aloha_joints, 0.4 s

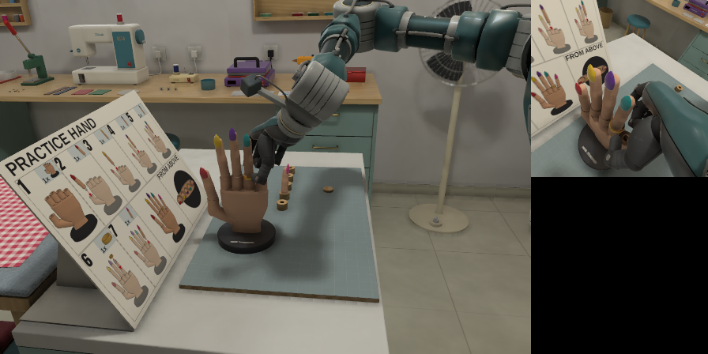R joints 96 28 -104 110 55 -98 156, 562 -53 957, 35 19 -92, 43 -90 -3, 22, tips 17 21 106, 17 73 107, 6 43 74, -10 41 65, -22 40 58. Torso joints 673. Base. Camera 417 657 1290, 15 -90 -42, -99 -15 -3
[1.680, 0.485, -1.815, 1.924, 0.958, -1.715, 2.722, 0.22, 0.017, 0.021, 0.106, 0.017, 0.073, 0.107, 0.006, 0.043, 0.074, -0.010, 0.041, 0.065, -0.022, 0.040, 0.058, 0.673, 0.000, 0.000, 0.000]

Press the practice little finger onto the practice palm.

[1.724, 0.540, -1.814, 2.047, 0.996, -1.757, 2.766, 0.23, 0.017, 0.021, 0.106, 0.017, 0.072, 0.107, 0.006, 0.043, 0.074, -0.010, 0.040, 0.065, -0.021, 0.039, 0.059, 0.671, 0.000, 0.000, 0.000]
